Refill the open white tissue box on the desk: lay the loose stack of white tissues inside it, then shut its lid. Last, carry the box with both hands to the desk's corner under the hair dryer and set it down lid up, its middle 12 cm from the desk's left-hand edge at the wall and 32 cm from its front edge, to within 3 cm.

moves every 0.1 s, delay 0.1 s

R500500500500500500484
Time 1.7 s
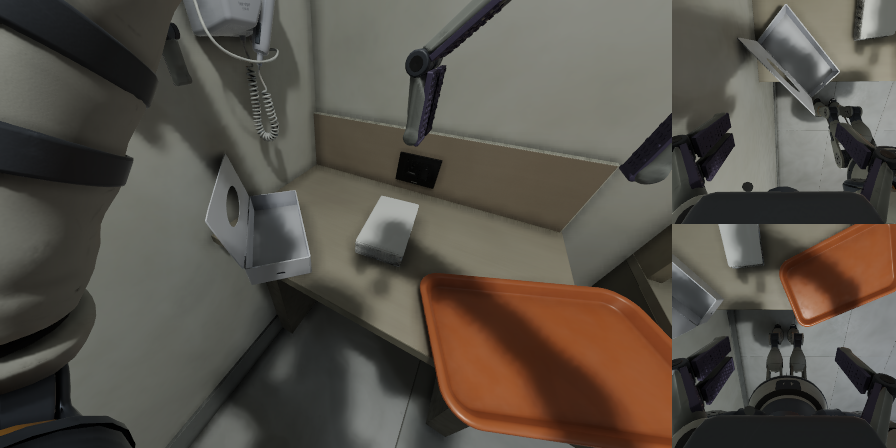C541 R532517290500600500586500449120e570481239 L438513342500600500586500448120e478481294

R502509503502499502500 L507506503
R504523508506499505461 L517514507500500499500
R508539513510498509500 L530524511499500498500
R511549516512498512460e545526492 L538530514499499497500
R511553518514497514460e548533492 L542534516499499497500
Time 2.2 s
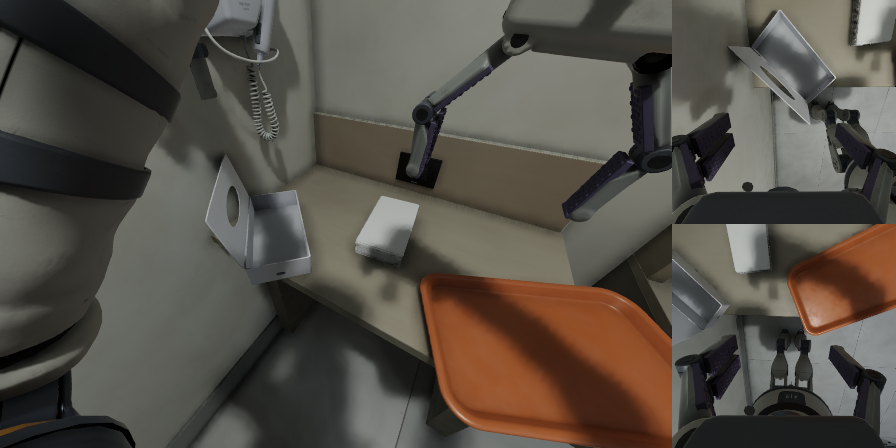C541 R535532295488599512586516452071e582487237 L449522346503600499586497449120e484485295

R511555519515497514460e546537491 L543535517499499497500
R511554519515496514466e541538490 L542534516
R511555518514497513460e538542489 L542535516500500497500
R511555518514497513477e534545489 L543535516500500497500
R511555517515497513482e530547488 L543535517499499496500e511513500
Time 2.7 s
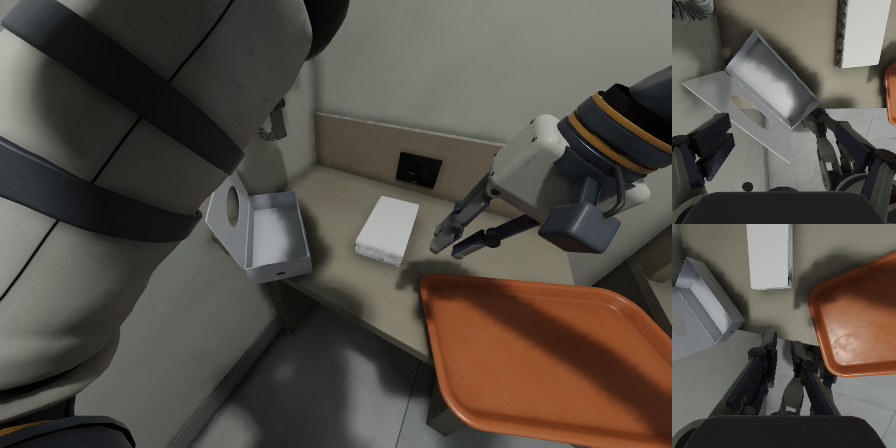C541 R539556303468590531582542462012e601506233 L468537354506600498586494449120e494495296

R510548515513497512500e524543488 L543534515e508508499
R508539512511498510500e518537490 L545533513499499498500e508508499
R506526508507499506500 L547532510499499499500e509509498
R503512505504499503500 L548531507499499500500e508509500
L549530503498499502500e507508498
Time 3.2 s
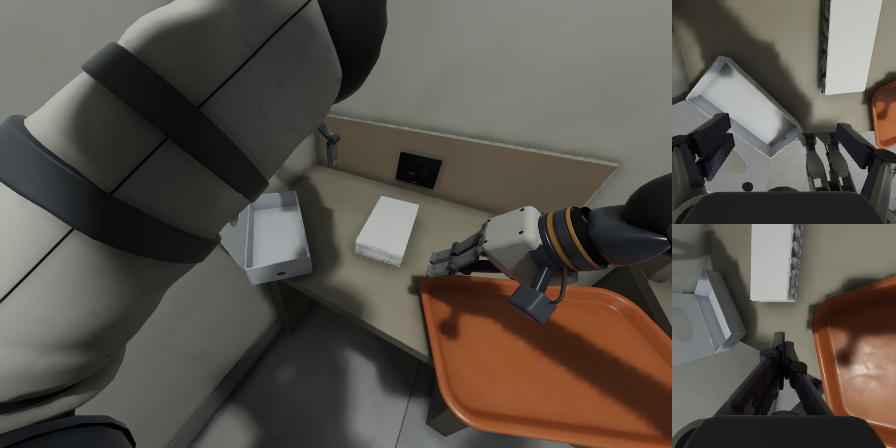C541 R542572308455579543576558472000e608521229 L489554359508600495587490451120e497500296

L550528499497498504500e505507499
R501499500 L551525496497498505500e503506501
L551523494497498505500e502509504
L551522492497498506500e501514509
L550521491496497506500e499522514
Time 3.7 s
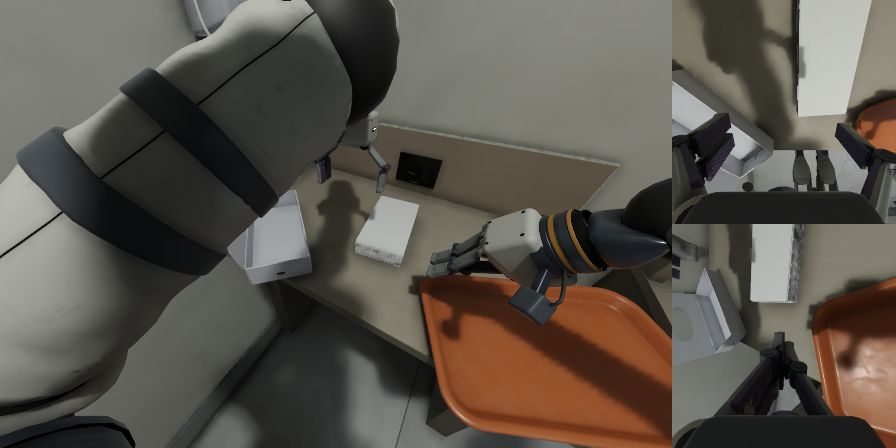C541 R542572308455578543576559473000e608521229 L513566357499599489589496455120e499505298

L545518492497497505500
L536515495498498504500
L524510497499499502500
hold
L503500500
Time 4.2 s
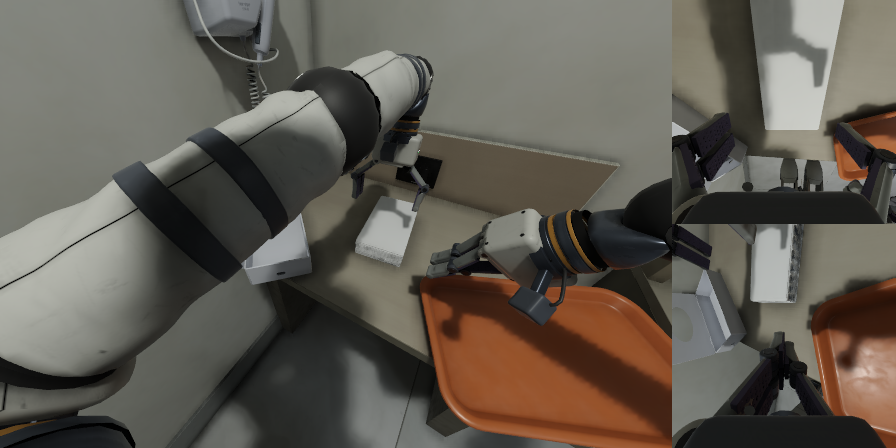C541 R542572308455578543576559473000e608521229 L529573354492599485591501458120e499517304

hold
L500499500500500500500
hold
hold
L502511499
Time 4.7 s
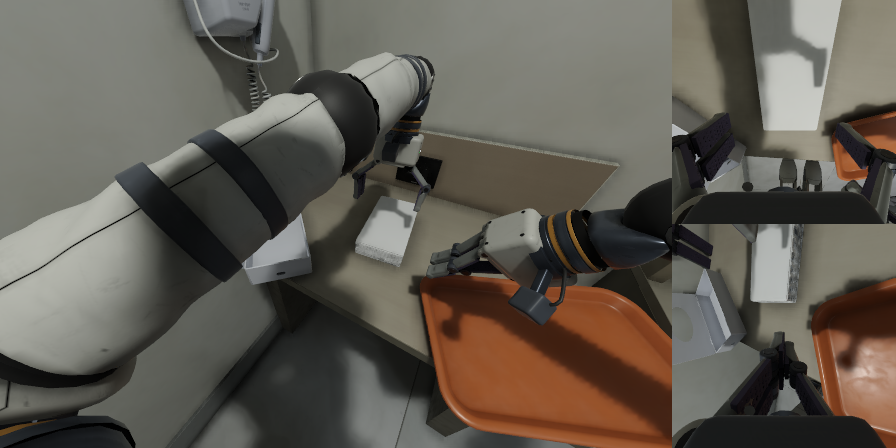C541 R542572308455578543576559473000e608521229 L529573354493599485591500458120e499517304

L504523497
L506533496501500499500
L506534496
L504531497
L503526498
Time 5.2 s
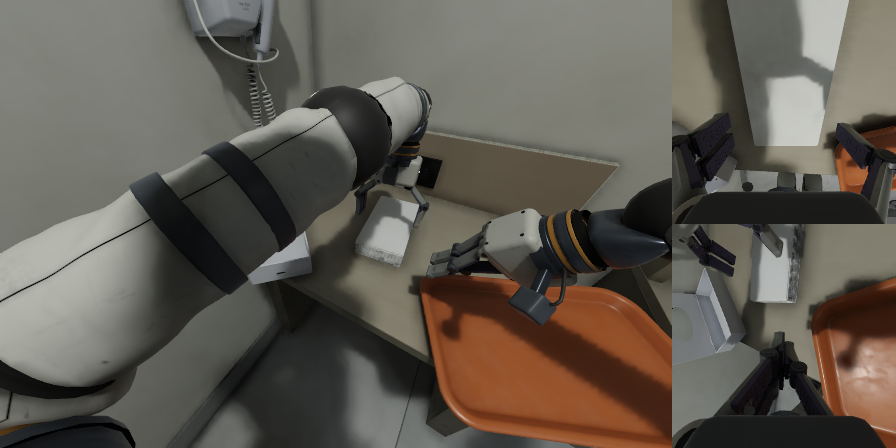C541 R542572308455578543576559473000e608521229 L531586352494599486591500458120e502521302

L501521499
L501517500
L500510500
hold
hold
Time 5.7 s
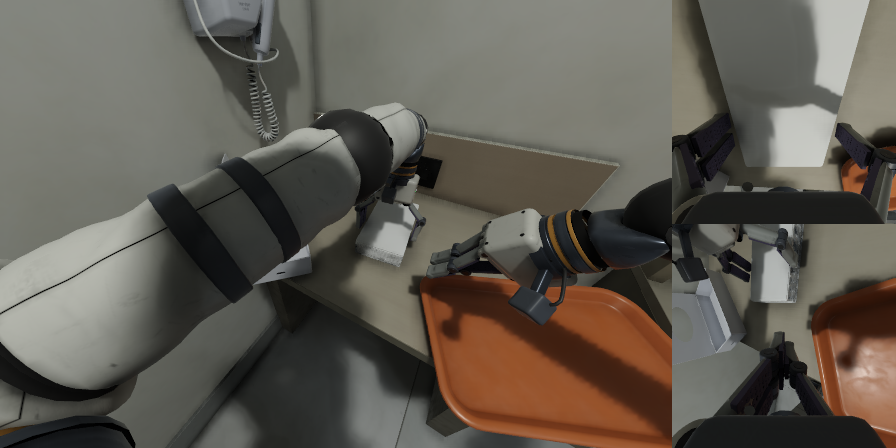C541 R542572308455578543576559473000e608521229 L531593352493599486591500458120e503524302

L500500500501500500477
hold
hold
hold
hold
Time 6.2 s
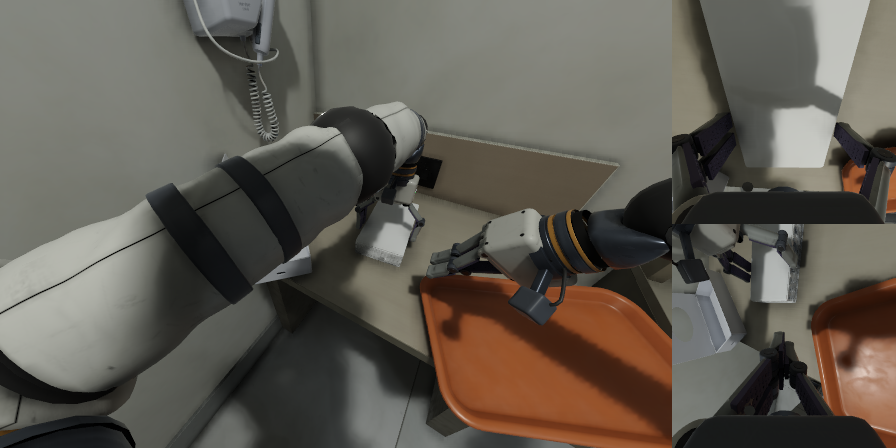C541 R542572308455578543576559473000e608521229 L531593352494599487591500458103e503523302

hold
hold
hold
L498490502
L495476504
L487465505499497500500
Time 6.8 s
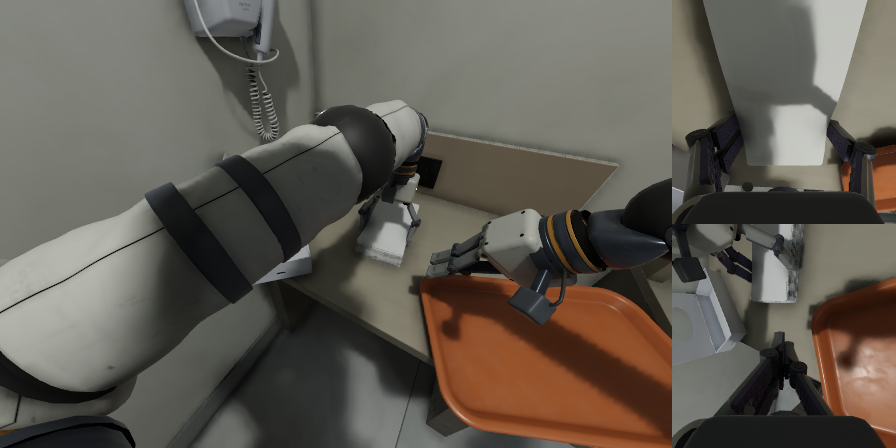C541 R542572308455578543576559473000e608521229 L531591353493599487591500458099e502521302

L478462504499494500500
L464467503499490500500
L454474502498487500500e485460495
L447480500498484501500e482462496
L443484498497483501500
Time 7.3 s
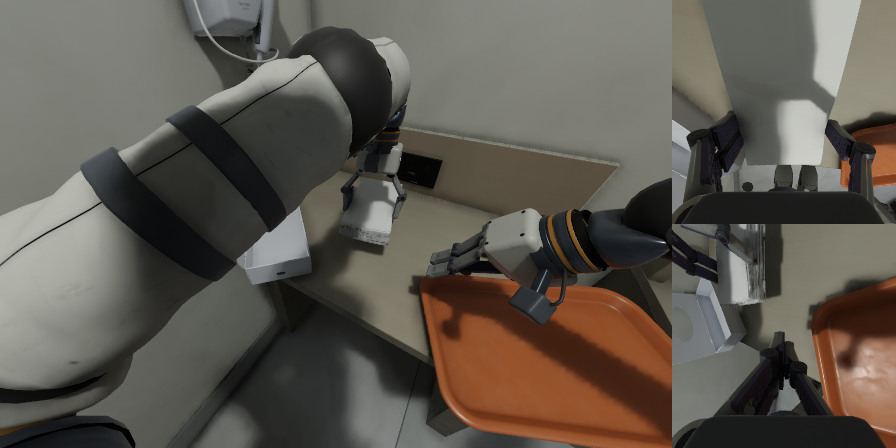C541 R542572308455578543576559473000e608521229 L516575354496599484596499471099e497505300

L443487495498482501500
R500500500 L442490493498482501500
L441494489498482501500
L441497487497482501500
L444500485497482501500e486486499
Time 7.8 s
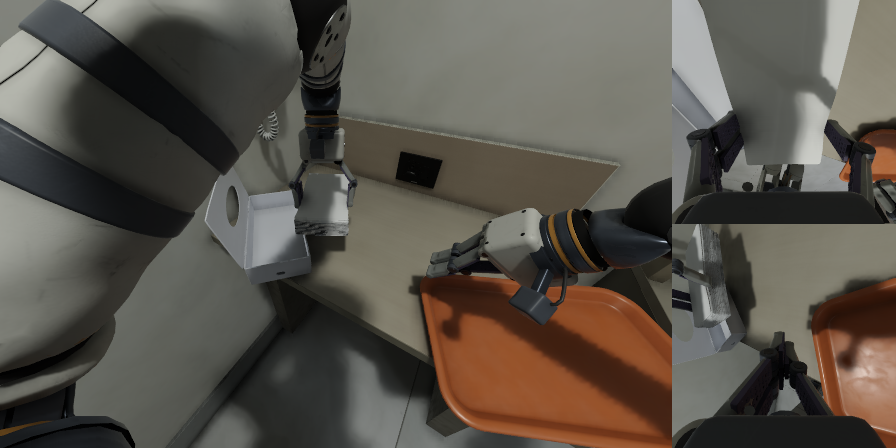C541 R542572308455578543576559473000e608521229 L489570351502598480600498500099e488492298

L447501485498483502500e491492500
L454502486498486502500e492494501
L465502488498489501500e491495502
L479501493499494501500
hold
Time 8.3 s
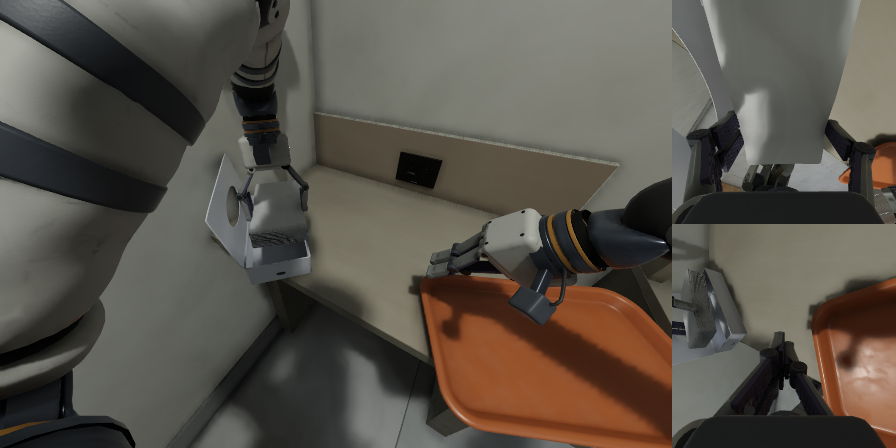C541 R542572308455578543576559473000e608521229 L467571344507597478597499524099e483488298

hold
hold
hold
L500508501
L500515501
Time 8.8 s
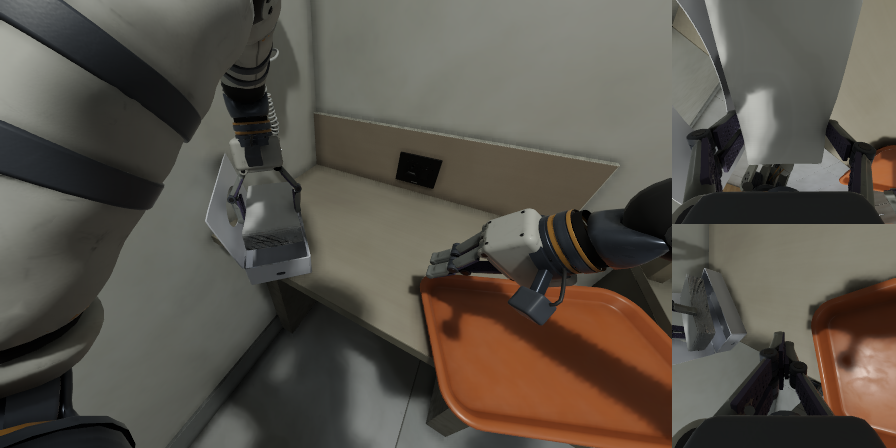C541 R542572308455578543576559473000e608521229 L466571344506597478597500524099e484489299

L500521500
L500520500
L500520500
L500520500
L500519500
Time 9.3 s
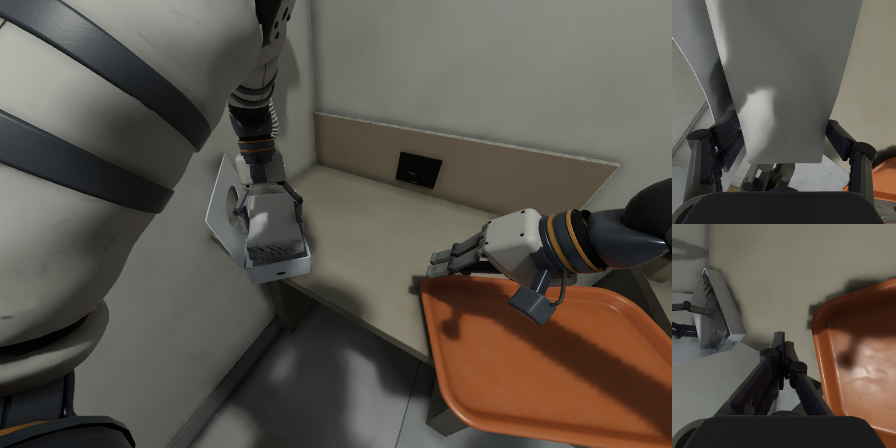C541 R542572308455578543576559473000e608521229 L466581344506597478597500524099e484493302

L499516500500500500514
L499509500
hold
hold
hold
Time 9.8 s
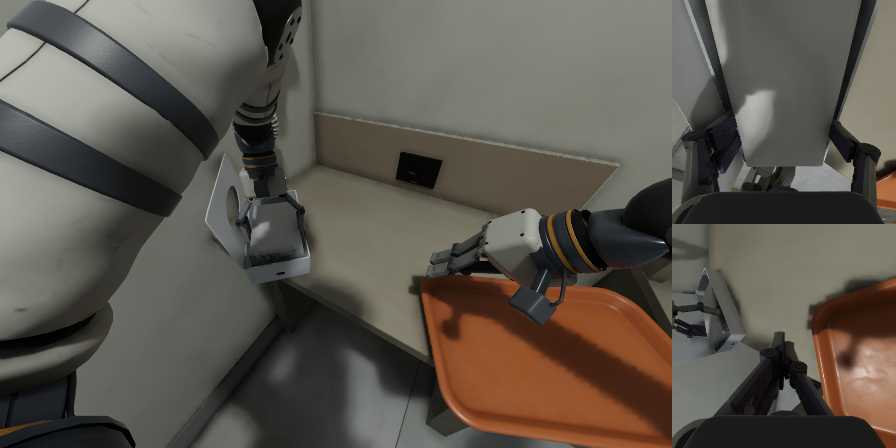C541 R542572308455578543576559473000e608521229 L466586344506597477597500524114e483495304

hold
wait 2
L501485501501500501492
L501469502501500501475e505489487
L496453502503500503500
L490447501504501506460
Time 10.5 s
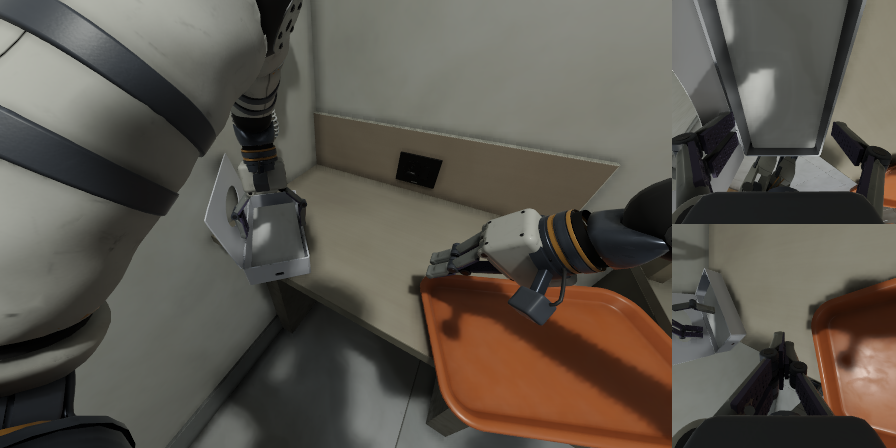C541 R542572308455578543576559473000e608521229 L466579345505598479597501524113e485491300

L486441501506501507460
L483441500506501508460
L478444499506501507473
L471450497505501507489
L461469493e491489492
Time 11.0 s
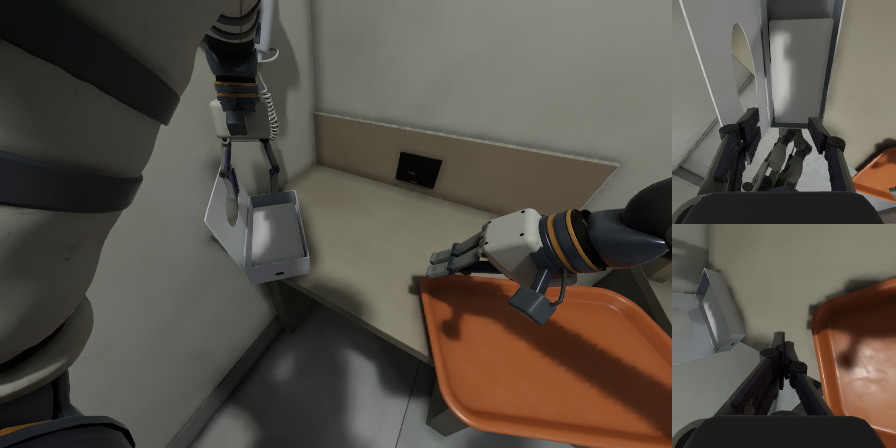C541 R542572308455578543576559473000e608521229 L458552345493599489597509524054e484480288

L455491489501500502492e493497502
L466516491e498504509
L486529496500500501489
L510526502500500501500
L528516506501500499493
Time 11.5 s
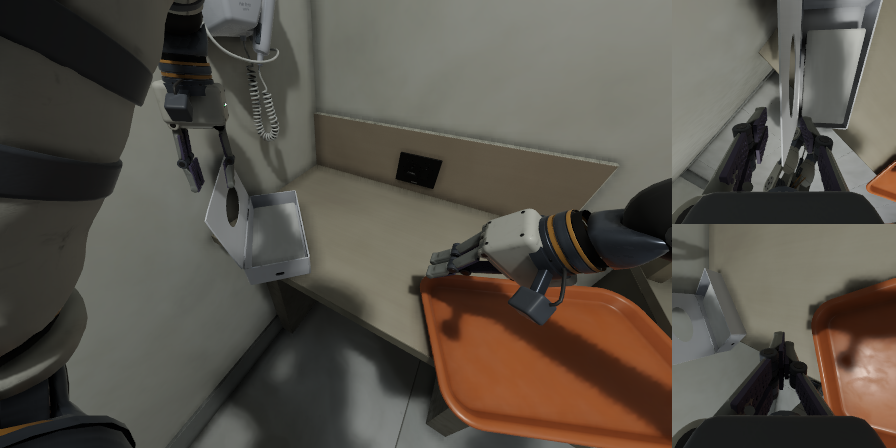C541 R542572308455578543576559473000e608521229 L445554342491599491597511523034e484481290

L537509509502501498500
L539509510502501498500
L537513510502501498500
L536518509502501497496
L533522509502501497500
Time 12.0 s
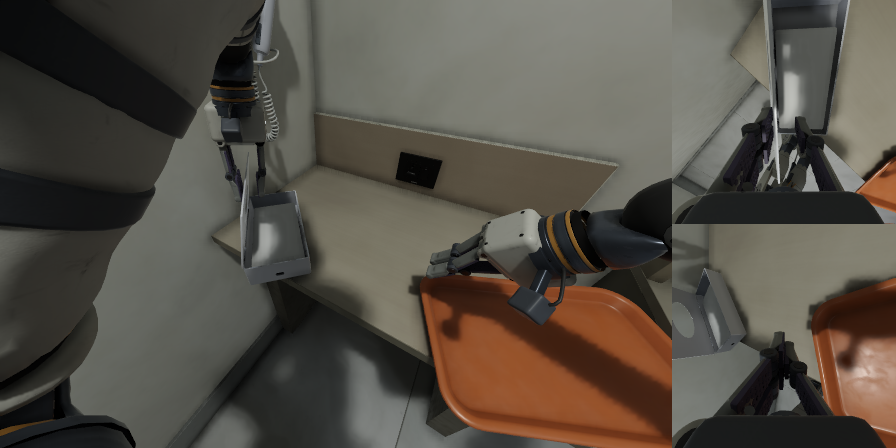C541 R542572308455578543576559473000e608521229 L462559346493600494597508523025e490486289

L531525508503501497500e513513502
L529527508503501497500e512514503
L526528507503501497500e511513502
L523528506503501497500e505509504
L519528505503501497500e500504505
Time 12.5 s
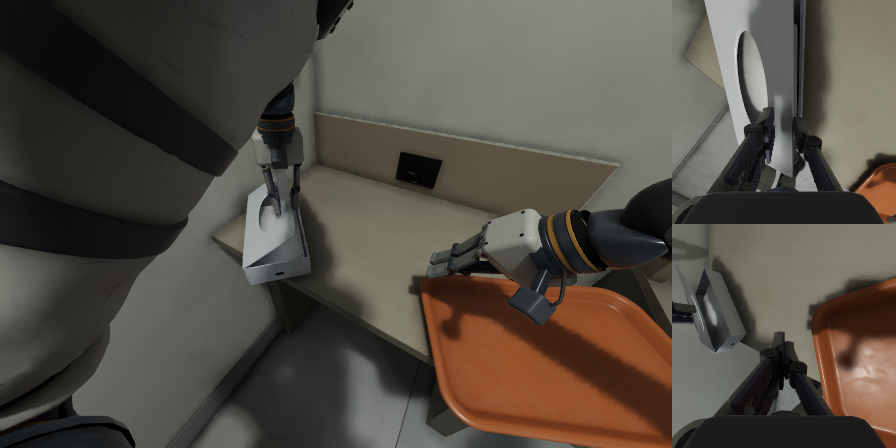C541 R542572308455578543576559473000e608521229 L476572350497600498598503521024e496492290

L513525503e497502506
L507522502e498504507
L502517500e500506506
L500512500
L500509500
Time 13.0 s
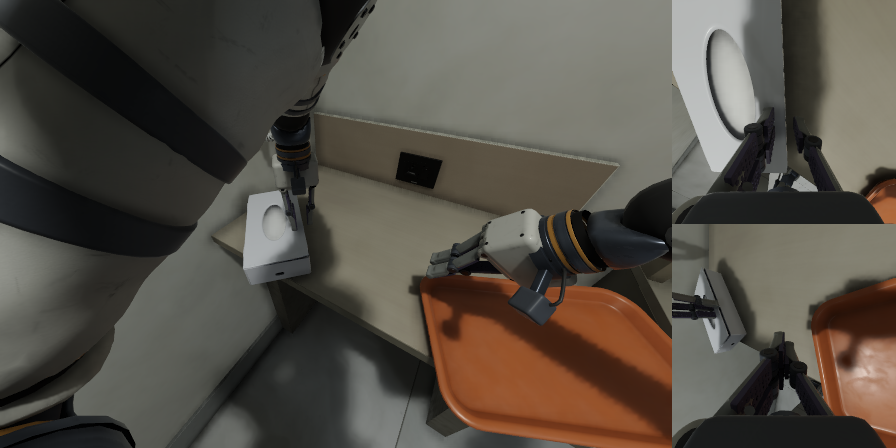C541 R542572308455578543576559473000e608521229 L480582351499600500598501521024e495494293

L500509500500500499500e496500504
L500510500e494498505
L500509501e494497504
Le496500504
hold
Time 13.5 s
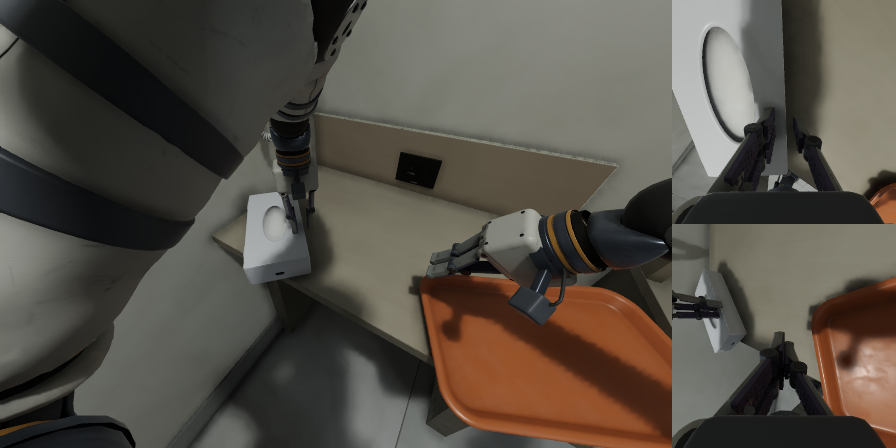C541 R542572308455578543576559473000e608521230 L480584351499600500598501521024e494493295

hold
hold
hold
R495502505501500502500 L501499501501495498500
R489503508502500503500 L498490500502490497507
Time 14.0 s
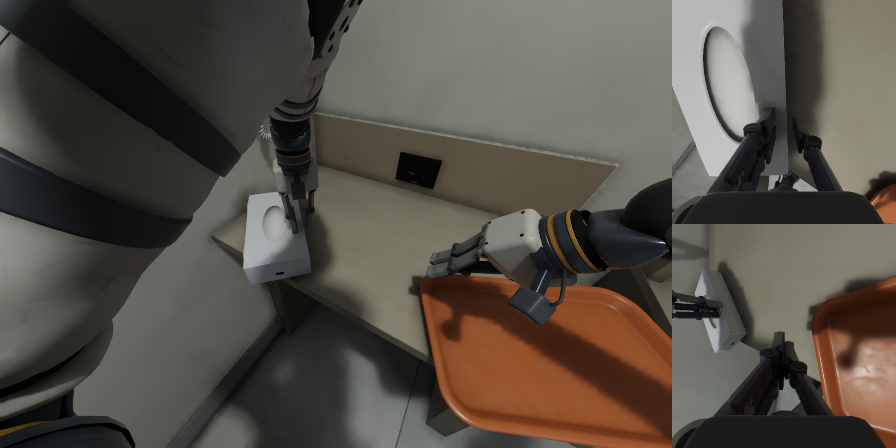C541 R541572309454577543575560473000e608521229 L480583351500600500597500524024e493492294

R483504511503500505500 L491485498503485495500
R480504512504500505500 L482484496504483495518
R478506514505500506500 L475491495503481495500
R476507515505500507500 L471496495503481495527
R476507515505500507500 L469500494503481495500
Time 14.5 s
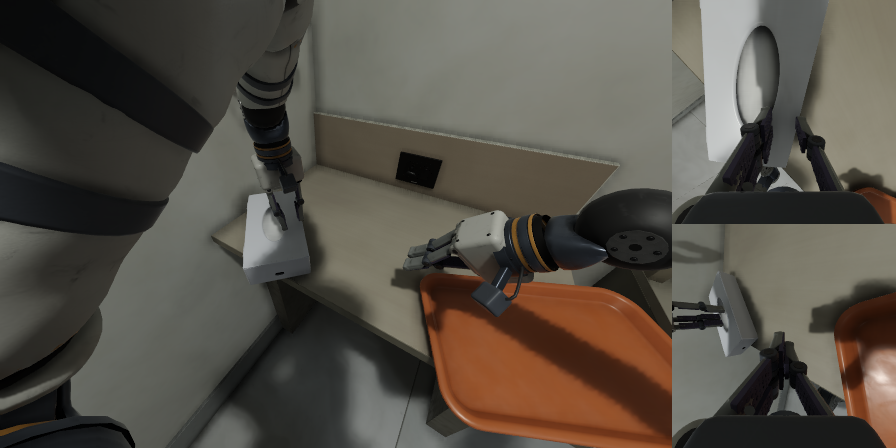C541 R532575314448571548570567477000e605524235 L472578349506600506587491548051e488486291

R475507515505500507500 L470500492503481496508
R475507515506499507500e491516515 L472501492503481496500
R475507516506499507500e491518514 L475501492502481496504
R476507516506500508500 L478502491502481497500e492494499
R475507516505500508500 L481502490503481497503e495496498
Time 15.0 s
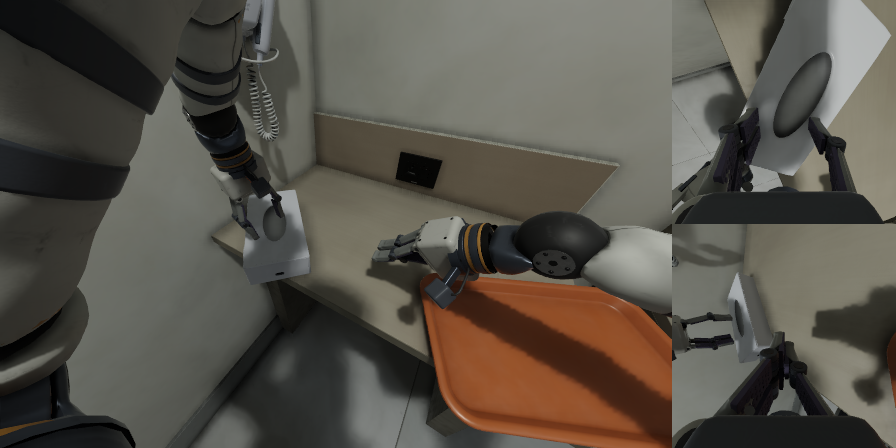C541 R520578322440560553562577484000e600531243 L459579345511598514567483572063e481481292

R475508515505500507500 L484502489503481497500e500498497
R475506515506500507500 L485501489503481496500e503500497
R475507515506500507500 L486503489503481496500e503501498
R476507516505500508500 L487503488503481496503e505502498
R476506517505500508500 L489502488503481496500e508503498
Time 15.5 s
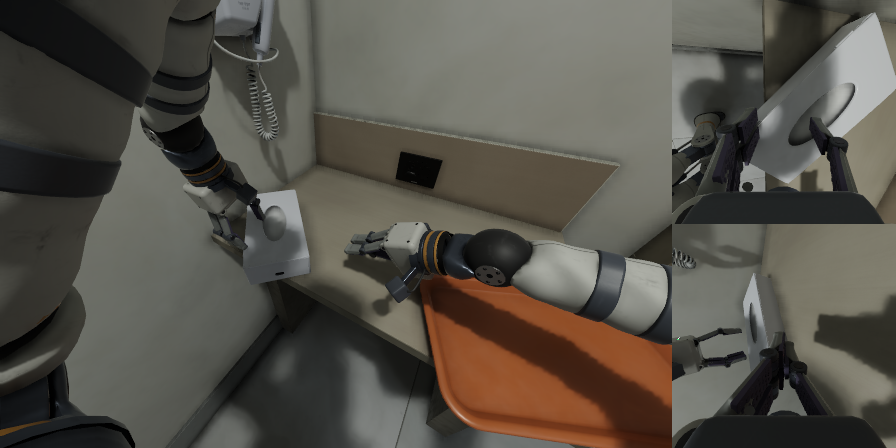C541 R508581329433548557553585491000e594539250 L452580340512597523540474588069e482480290

R476507516505500507500 L490503488502481496500e510505499
R476507516506500507500 L491503488502482497500e507503498
R477506515506500507500 L491503488503481496500e502500498
R480506513505500506500 L492502488503482496500
R483506512504500505500 L492503488503482497500
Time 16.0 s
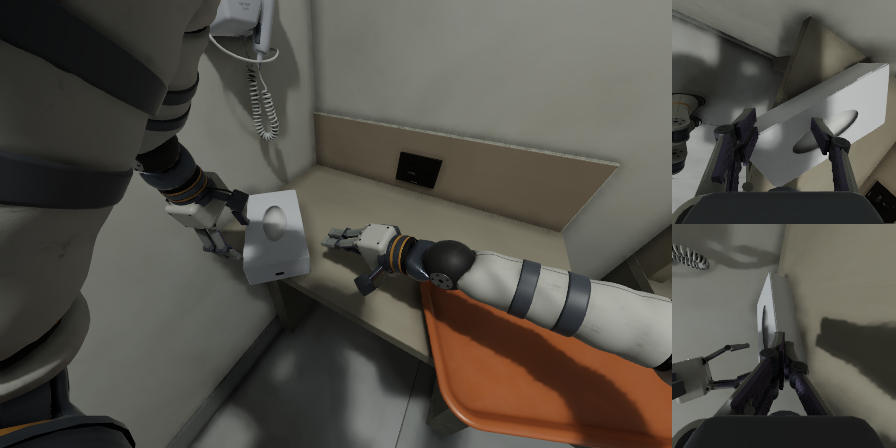C541 R496584337428534560542591499000e585548255 L447581334509594532506468594069e484481289

R487504510503500504500 L494502490502485498500
R490503508502500503500 L496502492501489498500
R495502505 L498501496501494498500
hold
L500500500500499500500
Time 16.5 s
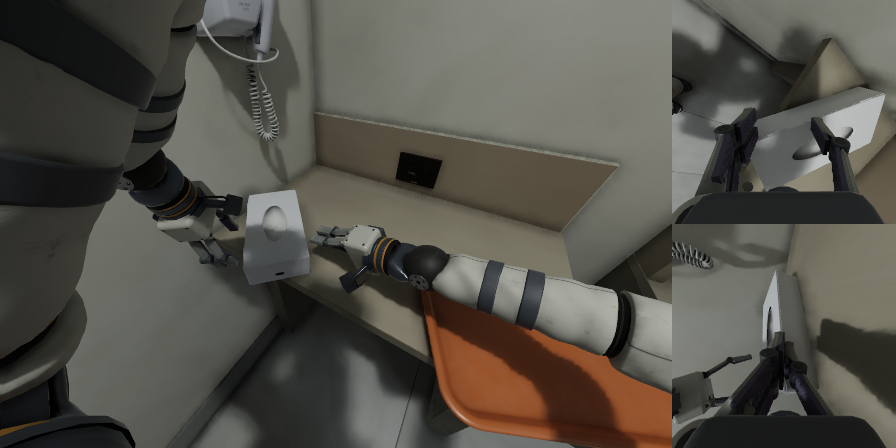C541 R493585339426530561539592501000e580548258 L445582331508593535492466594069e483480288

L500500500
hold
hold
R499504500e502517497 L500504500e494498500
R499513499499500501500e503535495 L500512499499500501500e492504501
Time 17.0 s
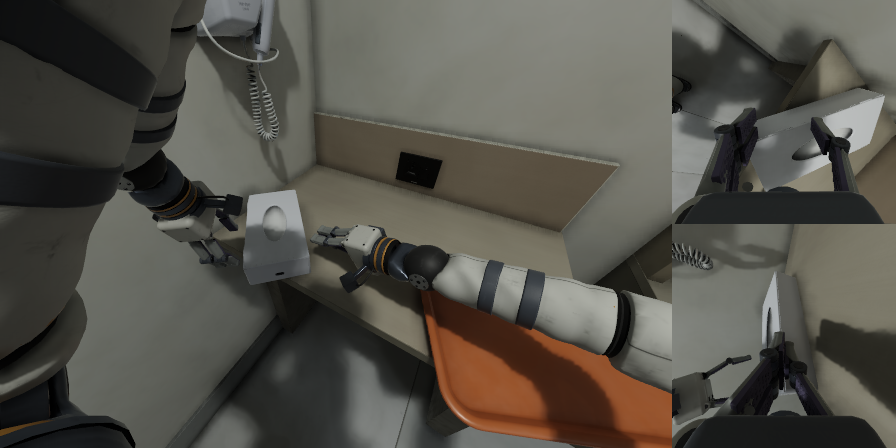C541 R492585339426530561539592501000e580549258 L445582331507594535492466594069e483480288

R499523499e504548495 L500521499e500518504
R501526500e504548497 L500525499e510530507
R501523501e503542498 L500523500e514534506
R501516501501500500500e503534499 L500517501501501499500e513529503
R500507501e502521500 L501509501e508518501
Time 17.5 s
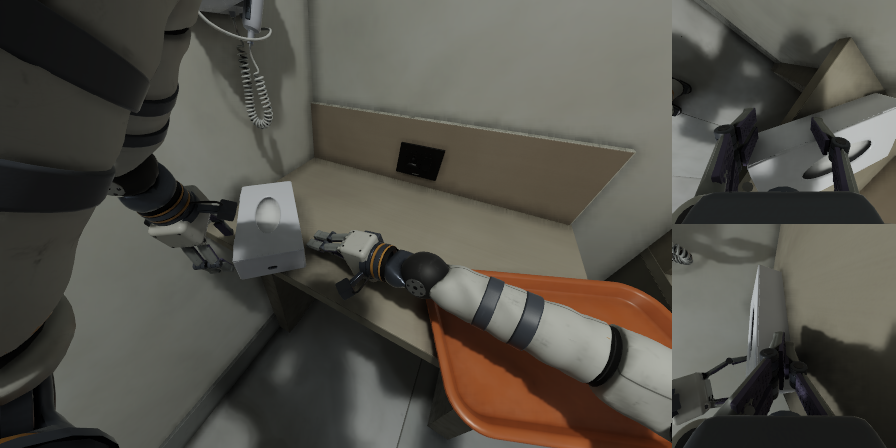C541 R490586336426530560538592500000e580559253 L443581328507594534492467594069e484481288

R500500501501501500500e501508500
hold
hold
R500501500
hold
R498500499 L501500500
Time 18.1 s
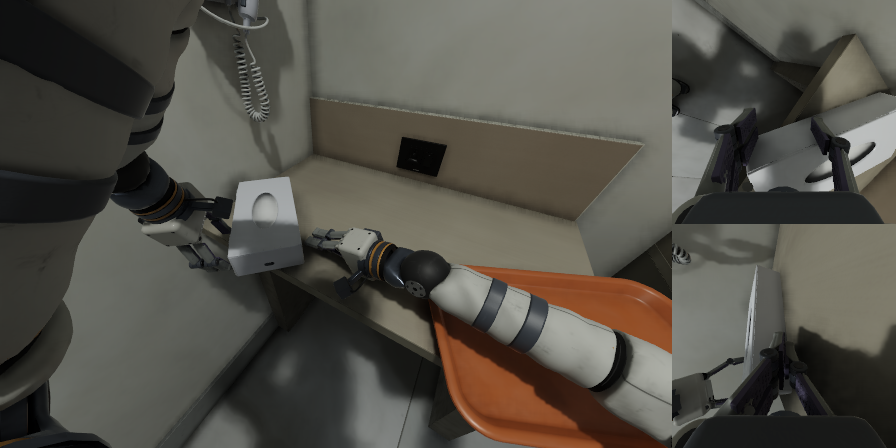C541 R490584336427530561538592501000e580559253 L443580327507594534492466594069e485481287

R493500498 L506501501500499500500
R489500497501499499500 L510501501
R489501498 L511502501
R489500498 L511502501
R488500497 L510502502
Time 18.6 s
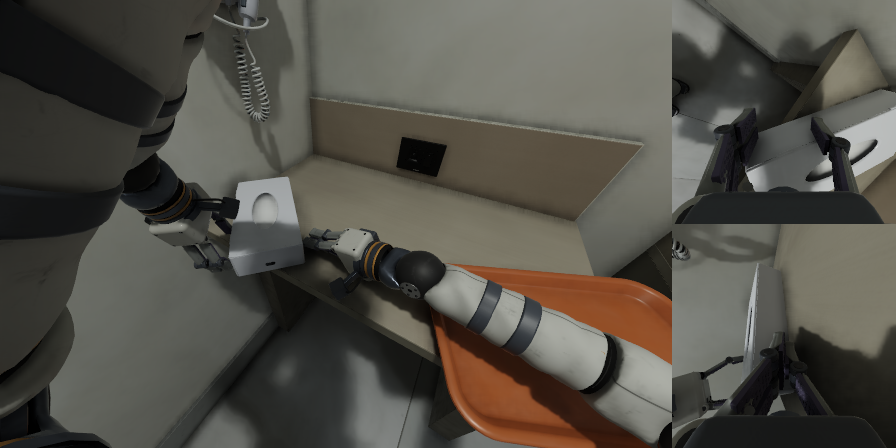C541 R489584336427530562540592502000e578561253 L445580328505594534492466594069e488482285

R489498498499499501500 L509500502
R490493499499500501500 L509495504501502497500
R491488502500500501500 L510490509501503497500
R492485507500502502500 L510486515501505497500
R493485511500503502500 L511487521501506497500
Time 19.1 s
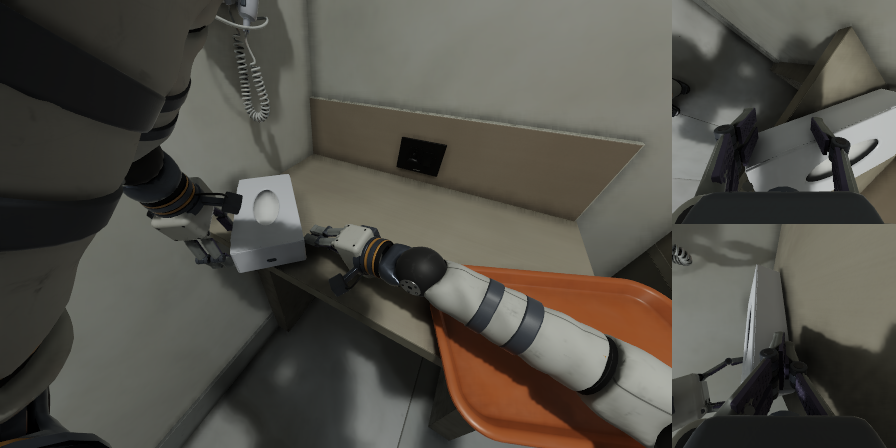C541 R489581337429531563540592500000e578562253 L446577330505594534494467594069e489481283

R494487513500504502500 L512489525501507497500
R494487515501504501500 L513490527501507497500
R495488515501505501500 L514491528502508497500
R494489516501505502500 L514492529502508497500
R494491516500505502500 L514494529502508497500
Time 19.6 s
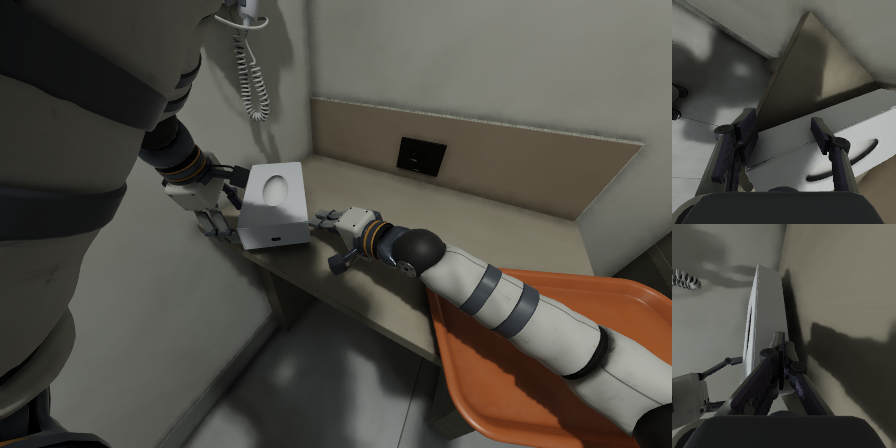C541 R492576345436531570540592496000e575562254 L449573342508594532503467594069e487482286

R494493518500505502500 L514494530502508497500
R494494517500505502500 L514496530502508497500
R494496518501505502500 L515498530502508497500
R494497518501505502500 L515500530502508496500
R494498518501505501500 L516501530501508496500
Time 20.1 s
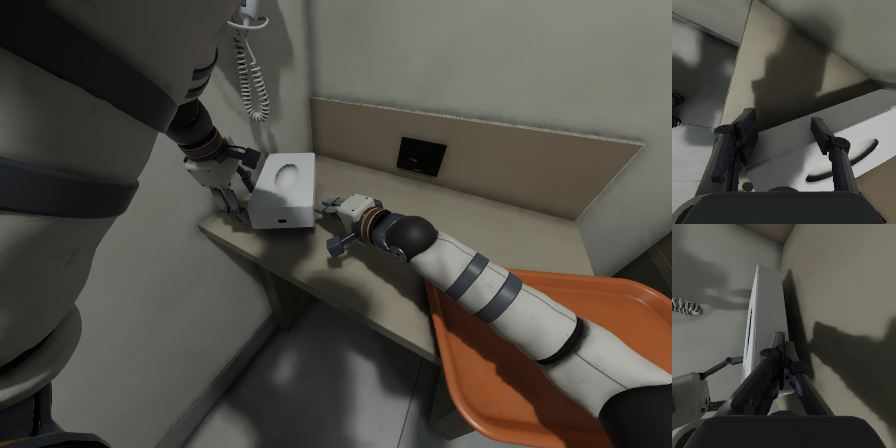C541 R495575354444531577539592492000e569563257 L451572356512594531514468594069e484485293

R494498518501505501500 L516502530501507496500
R493500519501505501500 L516502530502507497500
R493500520501505502500 L516502530502507497500
R492500519500505502500 L516502530502508496500
R493500519500505502500 L516503529501508496500
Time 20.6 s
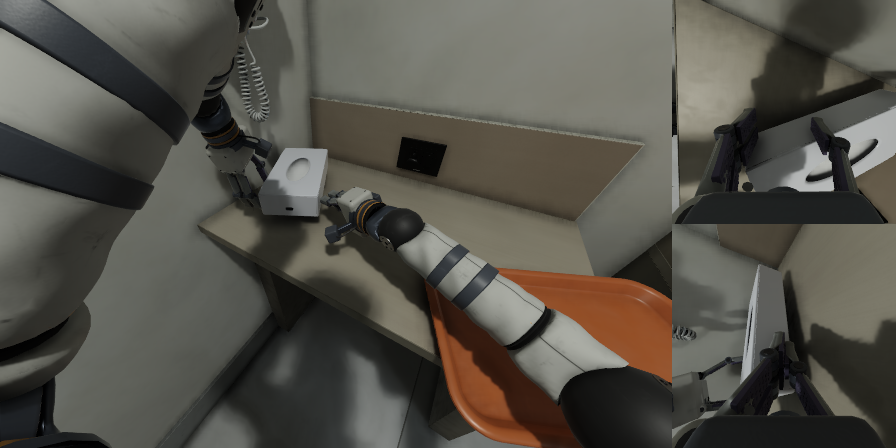C541 R497576363452531582538592488000e562562259 L454573370515594529524468592069e479491302

R493500519501505501500 L517503530501508496500
R492499520501505501500 L517503529502507496500
R492500519501505501500 L517504527502507496500
R491503516501504502500 L516507523501506496500
R490506513501503502500 L515510519501505496500
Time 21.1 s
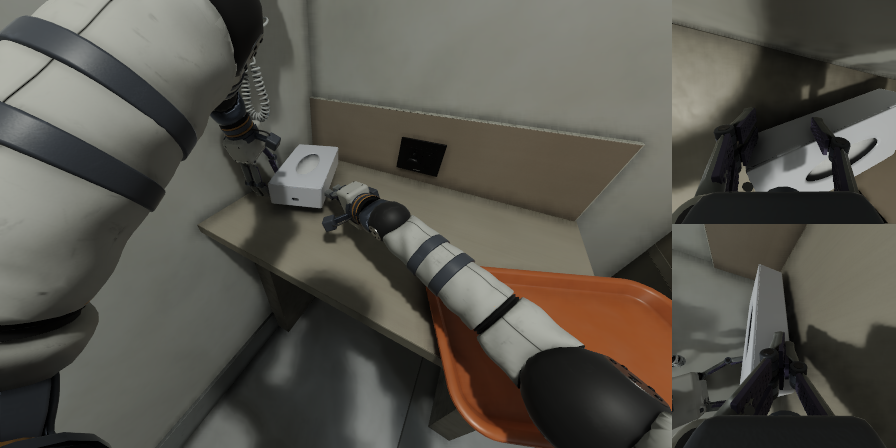C541 R500578372461531587536592483000e552560262 L458575384518595527533468589069e474498310

R489508510501502502500 L514512514501504496500
R488509506 L512512509
R488508503 L512511504
R488505501501499501500 L511509501
hold
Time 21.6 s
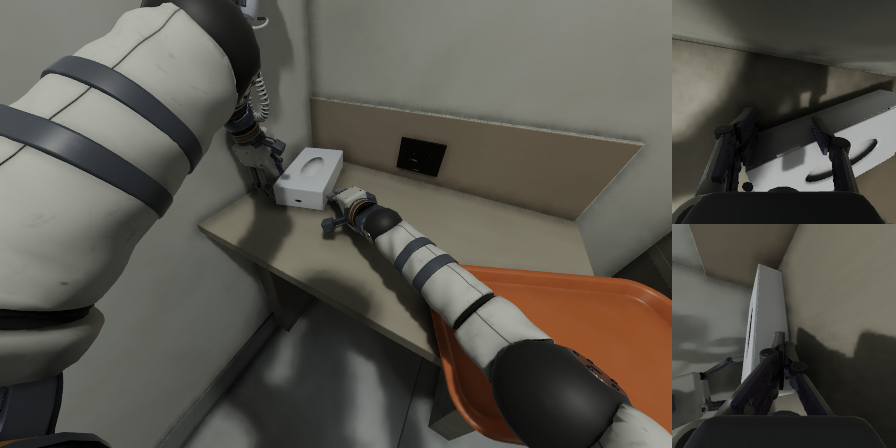C541 R500584376464530588535592483000e547560263 L459580389519594528536466587069e472503314

hold
L511501498499501497500
hold
L510501498499501496513
R491498499 L507501499499501496500
R496498498 L504502500
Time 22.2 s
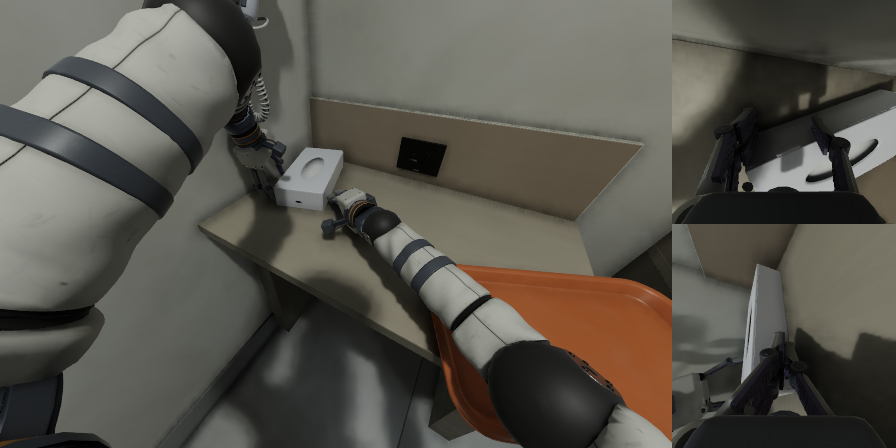C541 R500584376465530588535592483000e547560263 L459580389520594528536466587069e471503314

R501498497 L500502501
R506498496500499501516 L496501500499500498515
R511491492 L492492492
R516482485500500500538 L490482482500500499505
R519471478 L490473472
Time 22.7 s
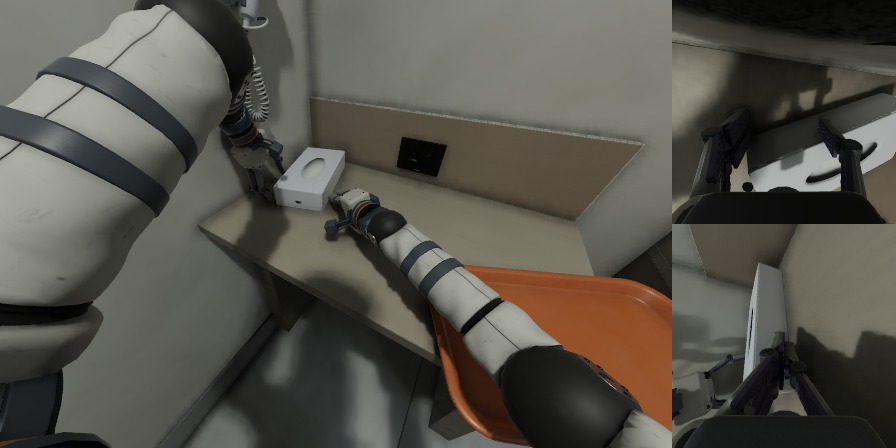C541 R503582373463530588535592483000e555563261 L457579387522594527536466587088e470500312

R521467475501499500540 L489470466e506468477
R520469477500499500540 L489472468e510475479
R516475481500499500540 L491477473e512485483
R510484488500500500540 L494485483e509493490
R504493495500500500517 L497494492499500500503
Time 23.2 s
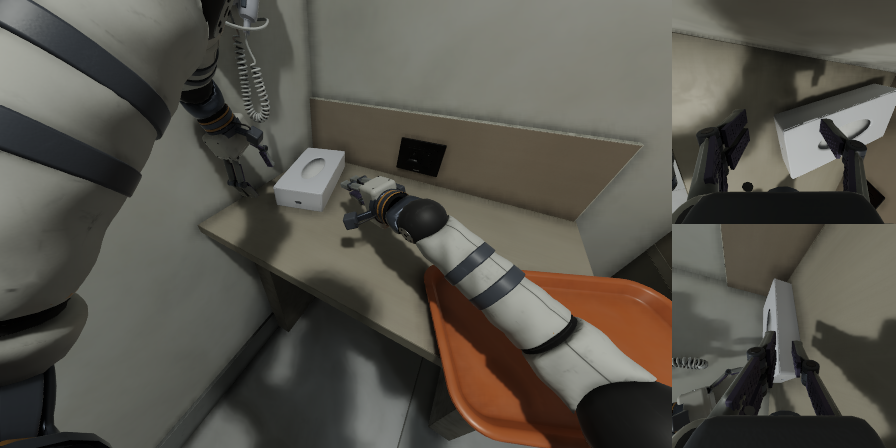C541 R512568363463530588535592484046e569564256 L452567373523593528536465587090e474489304

R501497499
hold
hold
hold
hold
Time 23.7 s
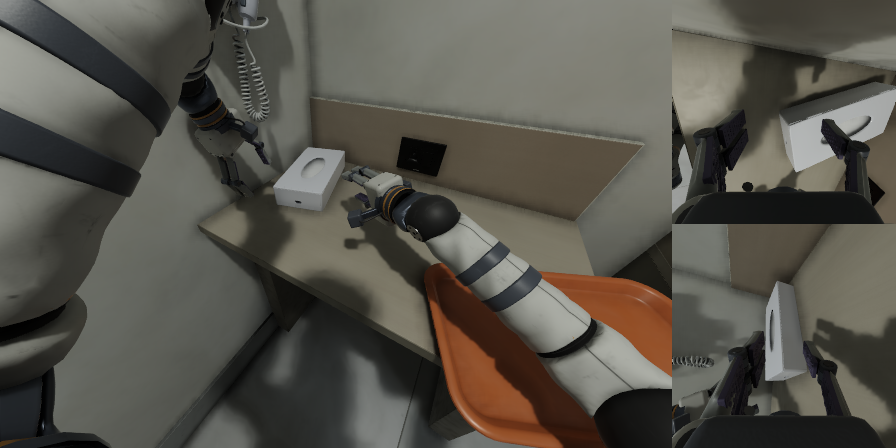C541 R512567362463530588535592484049e570564256 L452566372523593528536466587093e474489303

hold
hold
hold
hold
hold
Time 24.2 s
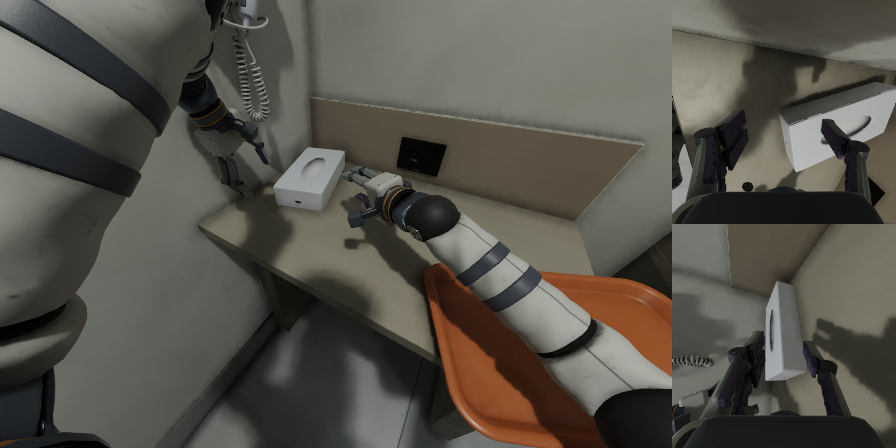C541 R512567362463530588535592484049e570564256 L452566372523593528536466587093e474489303

hold
hold
hold
hold
hold
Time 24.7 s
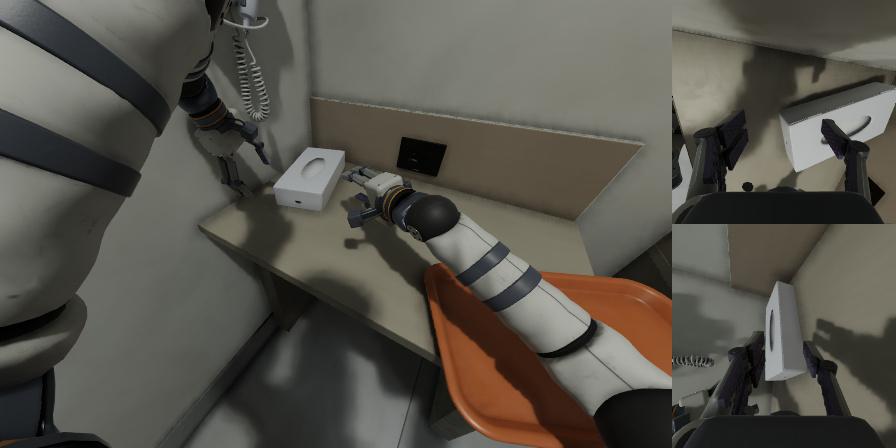C541 R512567362463530588535592484049e570564256 L452566372523593528536466587093e474489303

done
